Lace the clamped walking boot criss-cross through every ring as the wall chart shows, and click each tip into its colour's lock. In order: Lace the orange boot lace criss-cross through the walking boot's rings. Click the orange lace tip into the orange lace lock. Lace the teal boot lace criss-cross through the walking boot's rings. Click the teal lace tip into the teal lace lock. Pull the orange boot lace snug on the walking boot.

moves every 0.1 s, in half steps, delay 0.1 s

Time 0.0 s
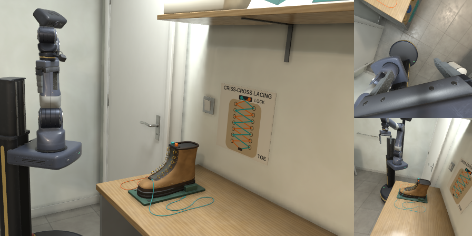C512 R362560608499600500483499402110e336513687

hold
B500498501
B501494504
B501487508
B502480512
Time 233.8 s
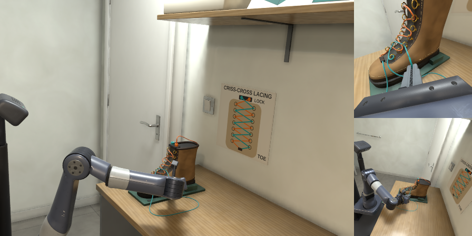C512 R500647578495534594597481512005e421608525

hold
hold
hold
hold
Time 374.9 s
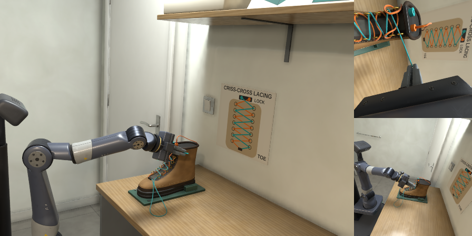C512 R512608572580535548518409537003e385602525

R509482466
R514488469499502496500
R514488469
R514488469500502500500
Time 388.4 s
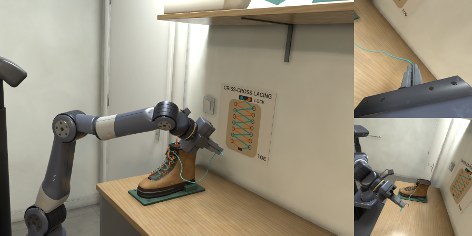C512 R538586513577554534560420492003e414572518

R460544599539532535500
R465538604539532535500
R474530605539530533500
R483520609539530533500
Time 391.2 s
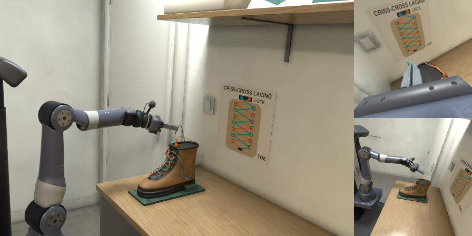C512 R504593612596519522523499403003e396569534

R486502450507510475500
R492508471504506484500
R499510490
R501508498
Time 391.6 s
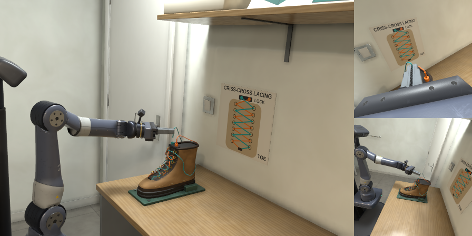C512 R501594602599500515515500401003e393569530

hold
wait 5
R501500498
hold
hold
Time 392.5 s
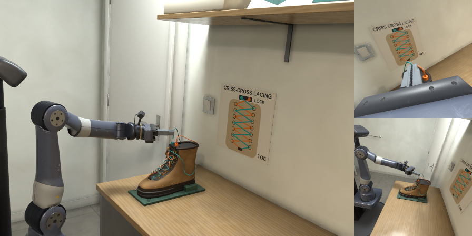C512 R501595602599500515515500401003e393569531

hold
R500504500
R500508500
R501510502
R500508500
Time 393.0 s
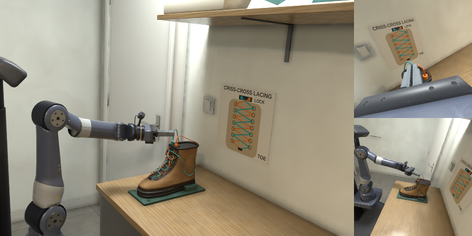C512 R501596602599500515515500401003e393569531

R500506500
hold
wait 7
R499502498
R499504498
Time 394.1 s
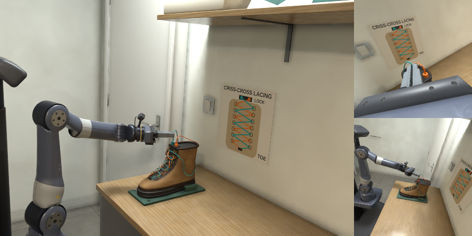C512 R501597602599500515515500401003e394569532

R499506498
R499506498
R499506498
R500506500
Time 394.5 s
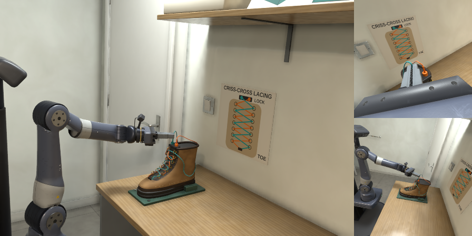C512 R501599602599500515515500401003e394569532

hold
R501500498
hold
hold
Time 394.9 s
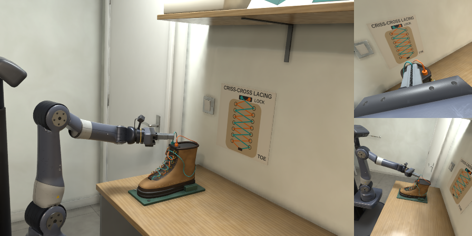C512 R501600602599500515515500401003e394569532

R499504498
R499508498
R499508498
R499506498
hold
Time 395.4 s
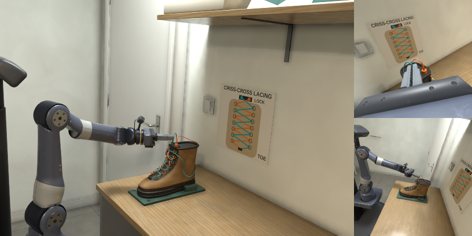C512 R501601602599500515515500401003e395569532

hold
hold
R499508498
R499510498
R499514498
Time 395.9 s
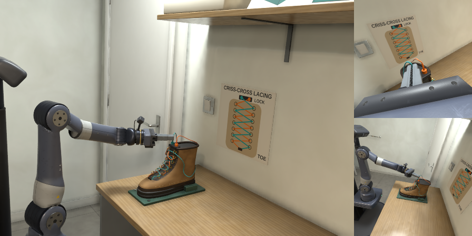C512 R501601602599499515515500401003e395569533

R499516498
hold
R502516499
hold
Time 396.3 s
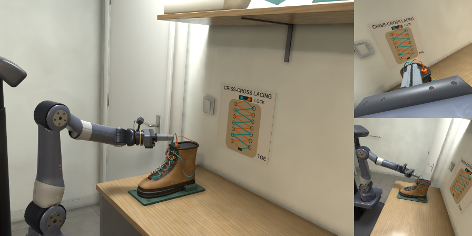C512 R501601602599498515515500401003e395569533

hold
R501512498
R501508498
hold
